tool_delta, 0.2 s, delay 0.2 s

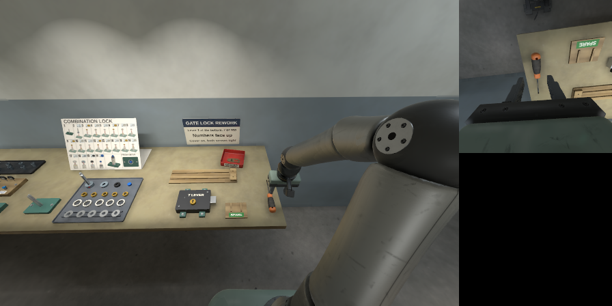R 208 597 445, 0 99 15, -100 0 1, 48. Camera 750, 0 65 76, 100 0 0

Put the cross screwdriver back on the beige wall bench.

done
